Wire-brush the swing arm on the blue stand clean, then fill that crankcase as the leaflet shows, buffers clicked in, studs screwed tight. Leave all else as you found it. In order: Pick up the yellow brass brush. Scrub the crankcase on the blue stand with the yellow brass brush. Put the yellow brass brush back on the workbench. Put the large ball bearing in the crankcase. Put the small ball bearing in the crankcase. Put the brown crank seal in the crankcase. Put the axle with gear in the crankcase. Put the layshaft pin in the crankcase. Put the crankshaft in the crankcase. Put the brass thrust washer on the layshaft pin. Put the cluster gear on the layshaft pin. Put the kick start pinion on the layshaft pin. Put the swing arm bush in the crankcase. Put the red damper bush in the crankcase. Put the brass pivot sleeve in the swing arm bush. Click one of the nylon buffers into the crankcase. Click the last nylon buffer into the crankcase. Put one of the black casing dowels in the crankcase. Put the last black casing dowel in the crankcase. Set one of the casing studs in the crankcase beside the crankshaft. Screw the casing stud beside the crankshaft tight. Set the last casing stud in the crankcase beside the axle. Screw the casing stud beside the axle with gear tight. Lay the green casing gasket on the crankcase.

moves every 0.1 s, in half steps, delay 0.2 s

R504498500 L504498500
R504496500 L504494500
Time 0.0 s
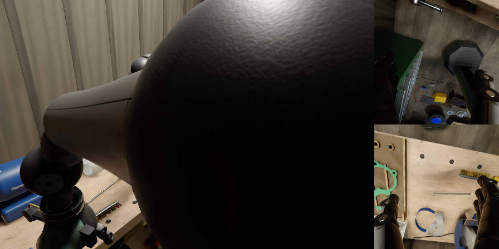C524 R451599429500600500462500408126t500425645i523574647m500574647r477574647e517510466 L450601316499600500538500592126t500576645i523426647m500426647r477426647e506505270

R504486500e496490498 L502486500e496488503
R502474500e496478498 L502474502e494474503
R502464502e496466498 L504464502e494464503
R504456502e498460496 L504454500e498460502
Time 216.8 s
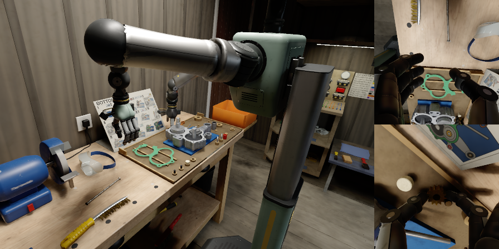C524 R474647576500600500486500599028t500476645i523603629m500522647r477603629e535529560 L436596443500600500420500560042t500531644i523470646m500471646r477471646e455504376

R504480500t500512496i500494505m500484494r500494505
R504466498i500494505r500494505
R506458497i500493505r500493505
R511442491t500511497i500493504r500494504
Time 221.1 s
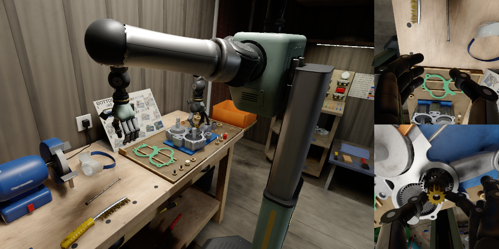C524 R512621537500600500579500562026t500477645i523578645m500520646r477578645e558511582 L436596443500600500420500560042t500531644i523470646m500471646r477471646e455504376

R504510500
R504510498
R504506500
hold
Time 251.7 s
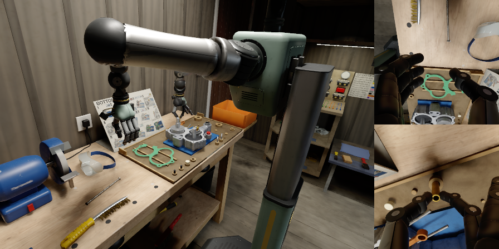C524 R485631596500600500579500562009t500485645i523591639m500512647r477593637e550525575 L436596443500600500420500560042t500531644i523470646m500471646r477471646e455503376

R513460492i500498501r500493504
R530458484i500496502r500494504
R556462471i500495503r500493504
R577464459
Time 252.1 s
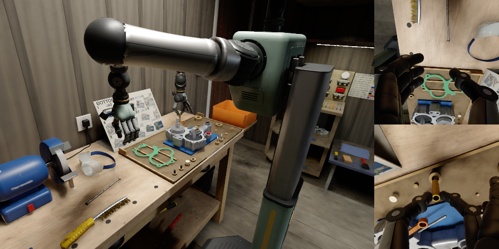C524 R487624594500600500579500562009t500485645i523589640m500512647r477586641e552521578 L436596443500600500420500560042t500531644i523470646m500471646r477471646e455503376

R584464454i500495502r500498501
R589464450i500497501r500499500
R585466450e570476525
R585466450498500498500i500496502r500499500e566476520
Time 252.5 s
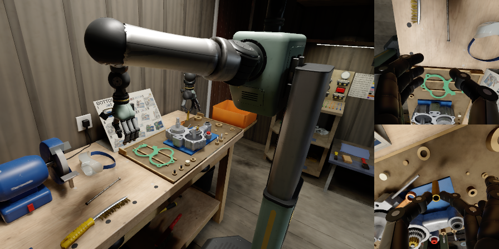C524 R505615585500600501579500562009t500485645i523582643m500512647r477581644e573513589 L436596443500600500420500560042t500531644i523470646m500471646r477471646e455503376

R584466452r500498501
R578468455
R571472460e546476506
R558482467e532472502
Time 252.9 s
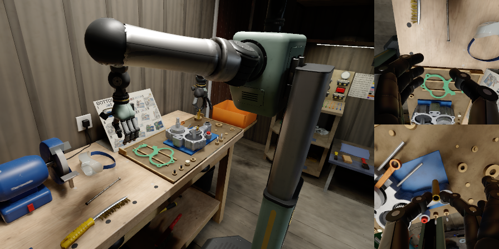C524 R521609576500600501579499562009t500485645i523579645m500512647r477580644e585510592 L436596443500600500420500560042t500531644i523470646m500471646r477471646e455504376

R543496475e520488500
R528512483
R515522492
R506520497
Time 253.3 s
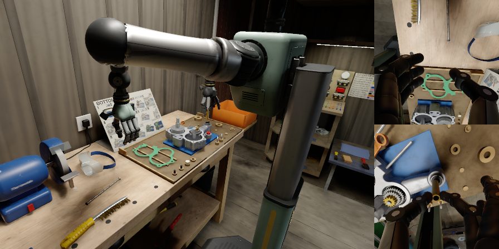C524 R532607569500600501579499562009t500485645i523578645m500512647r477579645e594505593 L436596443500600500420500560042t500531644i523470646m500471646r477471646e455504376

R502510500
hold
R502498498
hold
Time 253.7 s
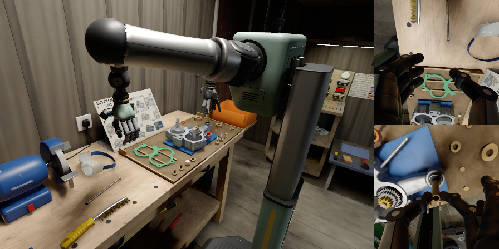C524 R533610569501600501579499562009t500485645i523578645m500512647r477579645e594508594 L436596444500600500420500560042t500531644i523470646m500471646r477471646e455504376

hold
hold
R502502500500500496500
R502504500503500494500
R502506500502500496500
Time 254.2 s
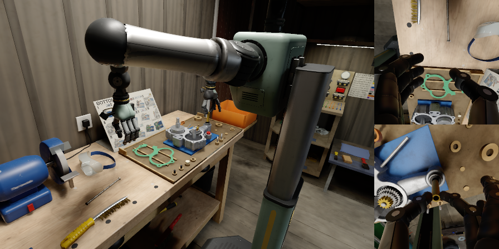C524 R533610569501600501579499562009t500485645i523578645m500512647r477579645e593508593 L436596444500600500420500560042t500531644i523470646m500471646r477471646e455504376

R502506500
R502508500
R502508498
R504508498
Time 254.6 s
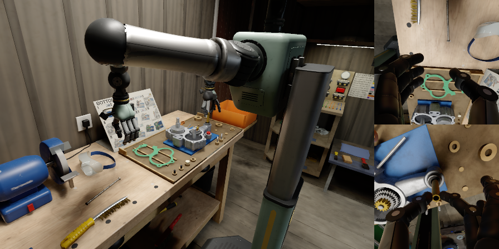C524 R533612569503600502579496562009t500485645i523578645m500512647r477579645e592508593 L436596444500600500420500560042t500531644i523470646m500471646r477471646e455504376

R504508500
R502510500
R502510500
R502508498
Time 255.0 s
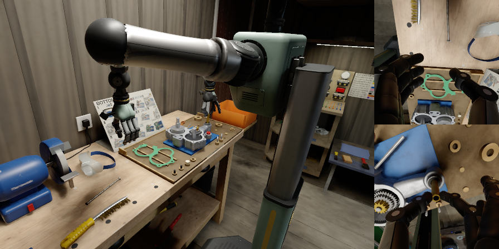C524 R533614569503600502579496562009t500485645i523578645m500512647r477579645e591509593 L436596444500600500420500560042t500531644i523470646m500471646r477471646e455504376

R502508498
R502510500
R502510500
R502508498
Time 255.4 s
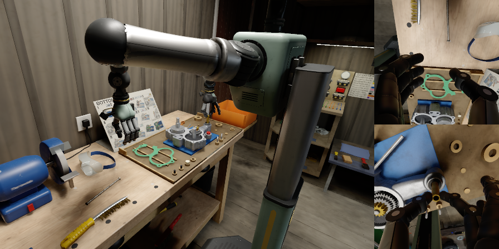C524 R533617569503600502579496562009t500485645i523578645m500512647r477579645e590511593 L436596444500600500420500560042t500531644i523470646m500471646r477471646e455504376

R502508498
R502510500
R502510500
R504508498
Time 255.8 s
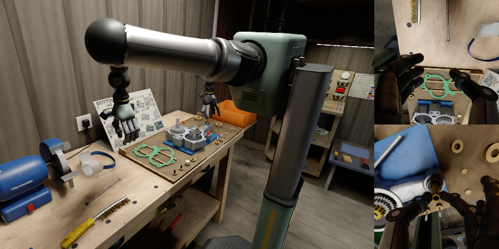C524 R533619569503600502579496562009t500485645i523578645m500512647r477579645e590512593 L436596444500600500420500560042t500531644i523470646m500471646r477471646e455504376

R504508498
R502510500
R502510500
R502508500
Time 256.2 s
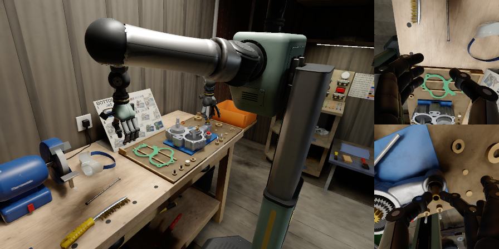C524 R533621569503600502579496562009t500485645i523578645m500512647r477579645e589513593 L436596444500600500420500560042t500531644i523470646m500471646r477471646e455504376

R502508498
R504510498
R504508500
R502504500
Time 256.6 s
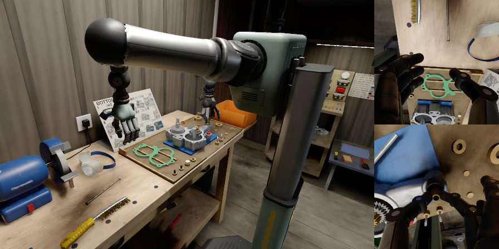C524 R533624569503600502579496562009t500485645i523578645m500512647r477579645e589515593 L436596444500600500420500560042t500531644i523470646m500471646r477471646e455504376

hold
hold
hold
Rt500507497m500490496
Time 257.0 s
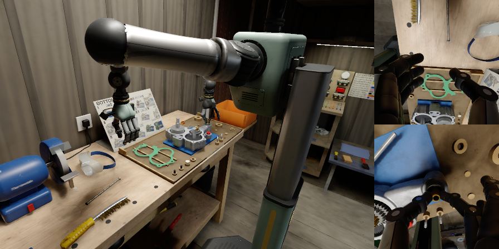C524 R533625569503600502579496562009t500485645i523578645m500512647r477579645e588515593 L436596444500600500420500560042t500531644i523470646m500471646r477471646e455504376

Rt500500499m500499500
Rt500499500m500501500
Rt500499500
Rt500499500m500500499
Rt500499500m500501500
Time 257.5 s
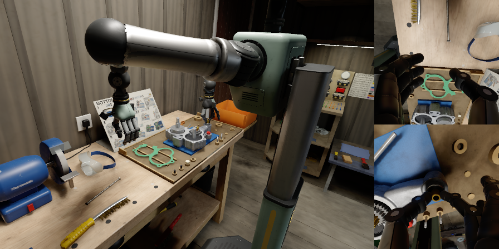C524 R533625569503600502579496562012t500483645i523578645m500513647r477579645e588515593 L436596443500600500420500560042t500531644i523470646m500471646r477471646e455504376

Rt500495500i500502499m500505500r500502499
Rt500492500i500513493m500508500r500512493
Rt500494500i500514492r500514492
Rt500497500i500514492m500504500r500515490
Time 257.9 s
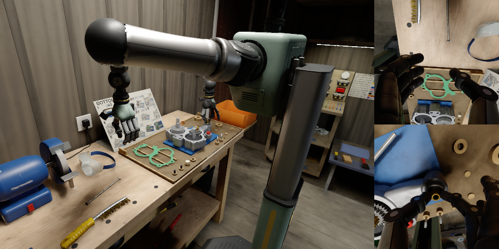C524 R533625569503600502579496562018t500480645i523579645m500516647r477579645e588515593 L436596444500600500420500560042t500531644i523470646m500471646r477471646e455504376

Rt500501500i500512491r500513491
Ri500511492r500511492
R502492498t500501500i500505496
R502480498i500506495
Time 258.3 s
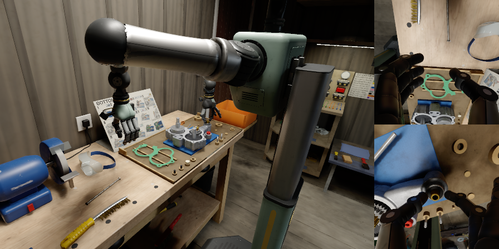C524 R533625569503600502579496562027t500476645i523595635m500521647r477595635e588515593 L436596444500600500420500560042t500531644i523470646m500471646r477471646e455504376

R502474500r500501499
R502474498
R504480498
R502488500r500502498
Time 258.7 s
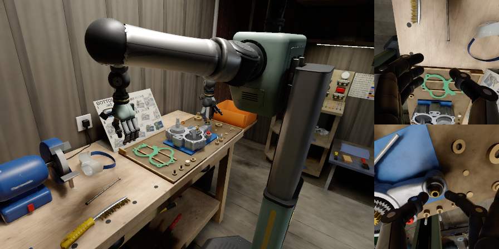C524 R533621569503600502579496562026t500477645i523601631m500521647r477602630e589513593 L436596444500600500420500560042t500531644i523470646m500471646r477471646e455504376

Rr500502498
hold
hold
R488500503500510500500t500497500m500503500
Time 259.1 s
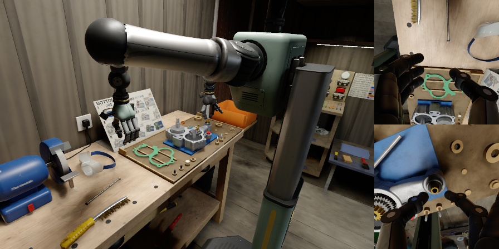C524 R533619569503600502579496562026t500477645i523602630m500521647r477601631e590512593 L436596443500600500420500560042t500531644i523470646m500471646r477471646e455504376

R467500508500524500500t500494500m500506500e465494494
R444498515502538500500r500503497e445500487
R425496519502550500500e435504484
R411498521502560500500
